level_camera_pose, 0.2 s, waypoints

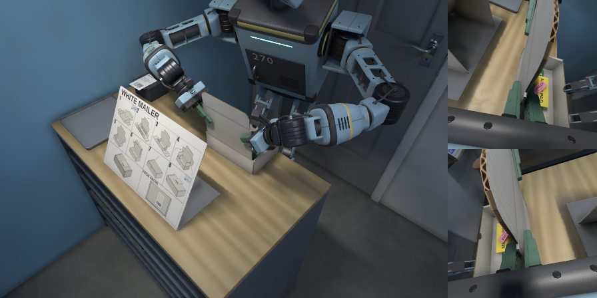R -56 674 829, 64 61 -46, -64 10 -76, 7. L 61 670 724, -55 61 57, 66 -10 74, 8. Base. Camera 836, -1 71 71, 100 2 0
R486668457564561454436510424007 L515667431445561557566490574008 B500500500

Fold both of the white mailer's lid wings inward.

R487669457564562454435510424000 L515667431444561556565491575000
